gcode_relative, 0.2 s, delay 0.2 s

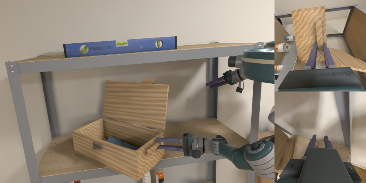R 504 -251 235, 91 -6 -40, -29 -79 -54, 29. L 543 260 96, 95 30 -5, 5 1 100, 20. Camera 121 933 510, 59 -77 -23, -80 -60 -7

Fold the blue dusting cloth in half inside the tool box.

T2 G91 G1 X15.7 Y11.7 Z0.6 A-0.2 B0.2 C-1.4 S0.0
